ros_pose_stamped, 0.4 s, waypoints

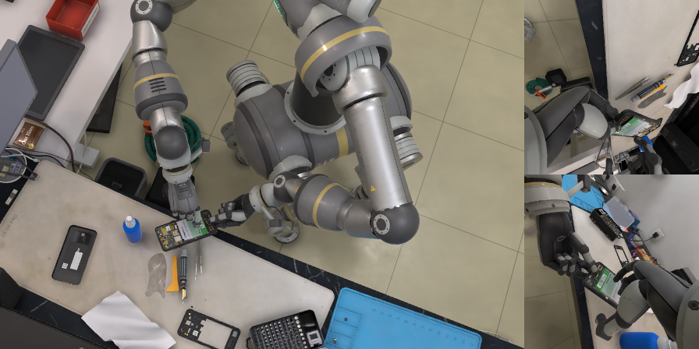R 518 251 97, 3 -1 -100, 8 100 0, 40, tips 12 3 97, 13 75 98, 5 36 62, -9 34 55, -18 33 50. L 478 288 69, 98 -18 4, -4 0 100, 0, tips 12 -31 104, 20 -43 106, 5 -45 105, -8 -36 47, -19 -35 42. Camera 702 839 1802, -20 -33 -92, -91 40 6
right_pose: {position: {x: 0.5176, y: 0.2507, z: 0.0968}, orientation: {x: 0.039, y: 0.999, z: -0.002, w: 0.016}}
right_gripper: {position: 0.0403}
right_thumb: {thumb_x: 0.0122, thumb_y: 0.0030, thumb_z: 0.0969}
right_index: {index_x: 0.0130, index_y: 0.0755, index_z: 0.0977}
right_middle: {middle_x: 0.0052, middle_y: 0.0365, middle_z: 0.0622}
right_ring: {ring_x: -0.0088, ring_y: 0.0337, ring_z: 0.0551}
right_little: {little_x: -0.0178, little_y: 0.0326, little_z: 0.0498}
left_pose: {position: {x: 0.4782, y: 0.2884, z: 0.0691}, orientation: {x: 0.534, y: 0.444, z: 0.463, w: 0.551}}
left_gripper: {position: 0.0004}
left_thumb: {thumb_x: 0.0119, thumb_y: -0.0310, thumb_z: 0.1038}
left_index: {index_x: 0.0205, index_y: -0.0432, index_z: 0.1058}
left_middle: {middle_x: 0.0050, middle_y: -0.0448, middle_z: 0.1048}
left_ring: {ring_x: -0.0082, ring_y: -0.0355, ring_z: 0.0469}
left_little: {little_x: -0.0185, little_y: -0.0348, little_z: 0.0425}

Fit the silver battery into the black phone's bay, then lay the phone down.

right_pose: {position: {x: 0.5192, y: 0.1905, z: 0.1474}, orientation: {x: 0.085, y: 0.996, z: -0.002, w: 0.017}}
right_gripper: {position: 0.0404}
right_thumb: {thumb_x: 0.0121, thumb_y: 0.0030, thumb_z: 0.0969}
right_index: {index_x: 0.0125, index_y: 0.0751, index_z: 0.0978}
right_middle: {middle_x: 0.0052, middle_y: 0.0365, middle_z: 0.0624}
right_ring: {ring_x: -0.0088, ring_y: 0.0341, ring_z: 0.0548}
right_little: {little_x: -0.0181, little_y: 0.0326, little_z: 0.0492}
left_pose: {position: {x: 0.4499, y: 0.2946, z: 0.0551}, orientation: {x: 0.445, y: 0.534, z: 0.538, w: 0.477}}
left_gripper: {position: 0.0000}
left_thumb: {thumb_x: 0.0190, thumb_y: -0.0695, thumb_z: 0.0787}
left_index: {index_x: 0.0120, index_y: -0.0180, index_z: 0.0908}
left_middle: {middle_x: 0.0035, middle_y: -0.0254, middle_z: 0.0915}
left_ring: {ring_x: -0.0083, ring_y: -0.0352, ring_z: 0.0471}
left_little: {little_x: -0.0182, little_y: -0.0348, little_z: 0.0429}
